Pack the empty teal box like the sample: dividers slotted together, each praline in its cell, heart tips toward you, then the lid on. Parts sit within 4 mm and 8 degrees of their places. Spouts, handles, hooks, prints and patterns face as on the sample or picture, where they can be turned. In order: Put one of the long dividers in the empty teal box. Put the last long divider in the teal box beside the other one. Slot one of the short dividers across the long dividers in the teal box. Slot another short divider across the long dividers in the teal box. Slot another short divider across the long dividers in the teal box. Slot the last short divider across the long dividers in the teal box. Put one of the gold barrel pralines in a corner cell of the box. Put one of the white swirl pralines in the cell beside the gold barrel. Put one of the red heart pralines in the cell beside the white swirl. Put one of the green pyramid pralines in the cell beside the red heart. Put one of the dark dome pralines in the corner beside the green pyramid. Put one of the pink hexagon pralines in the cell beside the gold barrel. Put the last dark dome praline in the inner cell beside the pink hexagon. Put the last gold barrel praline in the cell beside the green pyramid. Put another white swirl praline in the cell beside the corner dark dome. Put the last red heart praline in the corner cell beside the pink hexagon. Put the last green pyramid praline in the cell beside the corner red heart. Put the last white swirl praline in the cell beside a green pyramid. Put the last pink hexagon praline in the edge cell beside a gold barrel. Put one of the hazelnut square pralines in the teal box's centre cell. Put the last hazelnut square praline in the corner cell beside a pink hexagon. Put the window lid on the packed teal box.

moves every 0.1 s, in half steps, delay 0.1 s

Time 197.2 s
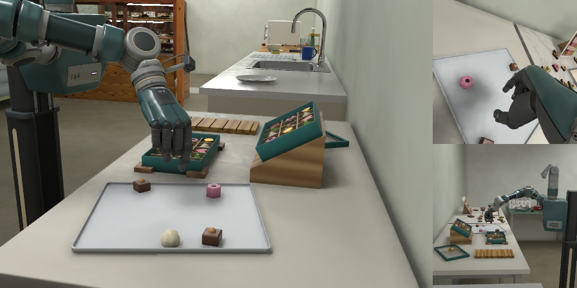C517 R480569442500600500558500419023t515520624i515574625m506544574r490540566l479539560e386501444

R507506389497504499500
R505510390497504499500
R506514399e519512500
R505520411499502498500
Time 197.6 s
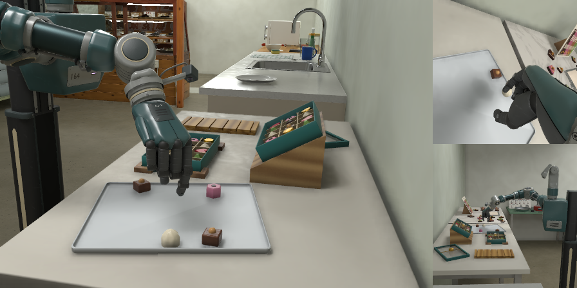C517 R482571418499600501556501417023t515520624i515574625m506544574r490540566l479539560e386504444

R504524436
R502526463499502498500
R500516486
R499504498
